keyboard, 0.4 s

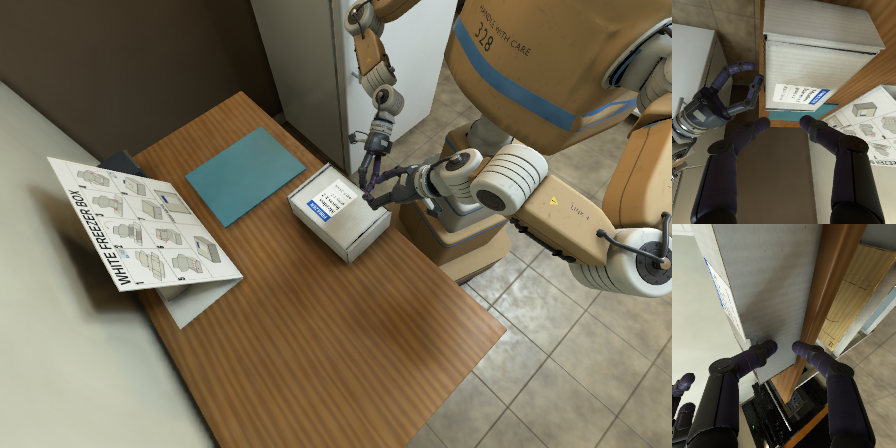R 25 703 466, -29 53 -80, 41 82 40, 16, tips 0 -16 145, 0 17 147. L 40 576 380, -58 71 41, -58 0 -81, 34, tips 0 27 146, 0 -24 147. Base. Camera 1574, -7 89 45, 100 8 0

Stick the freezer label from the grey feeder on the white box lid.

R> a13 s12 z3 thumb 0 -1 1 L> d44 r31 s44 z26 thumb 0 3 0 index 0 -3 0
